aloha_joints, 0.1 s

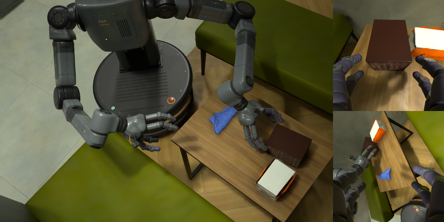R joints 50 9 -34 81 -106 86 -57, 626 173 709, -2 76 -65, 20 -63 -75, 119, tips 22 -69 176, 22 69 176, -22 69 176, -22 -69 176. L joints -9 66 13 109 -152 81 -25, 603 598 562, 42 57 -71, 80 -60 -1, 128, tips 22 74 176, 22 -73 176, -22 -73 176, -22 73 176. Torso joints 258. Camera 1348 350 2077, -52 -10 -85, 5 99 -15
[-0.153, 1.158, 0.228, 1.895, -2.648, 1.414, -0.444, 0.84, 0.022, 0.074, 0.176, 0.022, -0.073, 0.176, -0.022, -0.073, 0.176, -0.022, 0.073, 0.176, 0.878, 0.152, -0.587, 1.410, -1.846, 1.504, -0.995, 0.78, 0.022, -0.069, 0.176, 0.022, 0.069, 0.176, -0.022, 0.069, 0.176, -0.022, -0.069, 0.176, 0.258]

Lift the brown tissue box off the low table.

[-0.109, 1.143, 0.165, 1.826, -2.667, 1.354, -0.455, 0.77, 0.022, 0.068, 0.178, 0.022, -0.055, 0.177, -0.022, -0.055, 0.177, -0.022, 0.055, 0.177, 0.877, 0.152, -0.587, 1.409, -1.845, 1.504, -0.996, 0.79, 0.022, -0.069, 0.176, 0.022, 0.069, 0.176, -0.022, 0.069, 0.176, -0.022, -0.069, 0.176, 0.258]
